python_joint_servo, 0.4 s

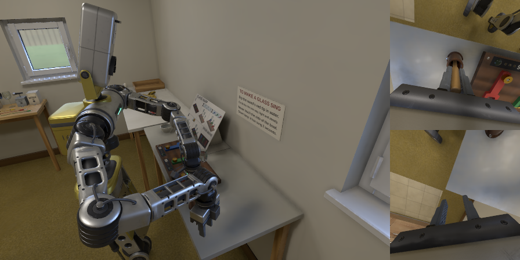R joints 57 71 -70 104 77 -81 73, 399 -360 123, 0 0 -100, 65 76 0, 37. L joints 75 -15 -99 63 -100 79 -85, 384 -151 94, 0 0 -100, -25 97 0, 17. Torso joints 463. Base. Camera 324 -833 746, 10 88 -46, 99 -14 -5
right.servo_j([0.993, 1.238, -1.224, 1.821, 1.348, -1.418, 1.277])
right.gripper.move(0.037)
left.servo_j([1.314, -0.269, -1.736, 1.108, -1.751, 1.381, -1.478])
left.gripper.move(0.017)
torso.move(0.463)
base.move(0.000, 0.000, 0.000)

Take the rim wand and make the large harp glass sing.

left.servo_j([1.372, -0.255, -1.696, 1.159, -1.717, 1.431, -1.457])
left.gripper.move(0.008)
